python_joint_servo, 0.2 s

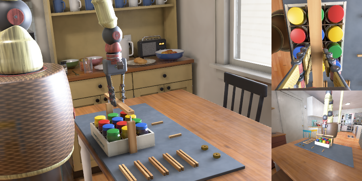R joints -18 4 58 104 0 14 -83, 387 120 197, 0 0 -100, 98 19 0, 25. Torso joints 402. Camera 224 -1235 608, 17 95 -26, 98 -20 -7
arm.servo_j([-0.322, 0.077, 1.016, 1.808, 0.004, 0.240, -1.444])
arm.gripper.move(0.025)
torso.move(0.402)

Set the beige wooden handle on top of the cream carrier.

arm.servo_j([-0.320, 0.085, 1.020, 1.803, 0.007, 0.236, -1.450])
arm.gripper.move(0.014)
